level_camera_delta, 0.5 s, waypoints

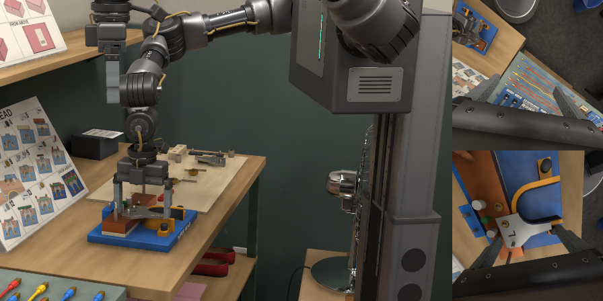R -178 593 1523, 0 100 0, 97 0 -25, 108. L -194 244 1210, 0 100 0, 16 0 -99, 110. Base. Camera 665, 1 28 96, 100 -3 0

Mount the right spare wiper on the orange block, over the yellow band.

R520440577499499500500 L500499501 B500500500
